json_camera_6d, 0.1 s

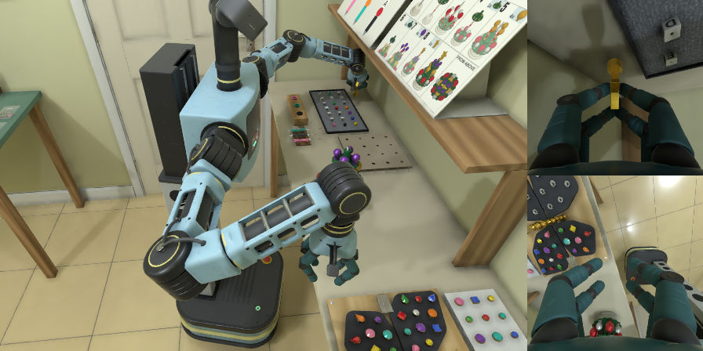R 125 188 692, 0 76 65, -99 -11 13, 32, tips 19 -24 131, 19 24 131, -19 23 131, -19 -24 131. L 446 -436 1647, 26 19 95, -91 -26 31, 4, tips 18 9 130, 19 -11 129, -19 -5 128, -19 5 127. Base. Camera 1601, 0 -76 -65
{"right": {"position": [0.125, 0.188, 0.692], "rotation": [-0.171, 0.642, -0.747, -0.985, -0.112, 0.129], "gripper": 0.032, "thumb": [0.019, -0.024, 0.131], "index": [0.019, 0.024, 0.131], "middle": [-0.019, 0.023, 0.131], "ring": [-0.019, -0.024, 0.131]}, "left": {"position": [0.446, -0.436, 1.647], "rotation": [-0.307, 0.945, -0.109, -0.915, -0.261, 0.308], "gripper": 0.004, "thumb": [0.018, 0.009, 0.130], "index": [0.019, -0.011, 0.129], "middle": [-0.019, -0.005, 0.128], "ring": [-0.019, 0.005, 0.127]}, "base": [0.000, 0.000, 0.000]}

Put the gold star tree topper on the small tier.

{"right": {"position": [0.125, 0.189, 0.692], "rotation": [-0.171, 0.643, -0.747, -0.985, -0.112, 0.129], "gripper": 0.031, "thumb": [0.018, -0.023, 0.131], "index": [0.019, 0.024, 0.131], "middle": [-0.019, 0.023, 0.131], "ring": [-0.019, -0.023, 0.131]}, "left": {"position": [0.433, -0.422, 1.591], "rotation": [-0.396, 0.917, -0.058, -0.851, -0.342, 0.399], "gripper": 0.000, "thumb": [0.019, -0.011, 0.118], "index": [0.019, 0.021, 0.109], "middle": [-0.019, 0.021, 0.110], "ring": [-0.019, -0.020, 0.110]}, "base": [0.000, 0.000, 0.000]}
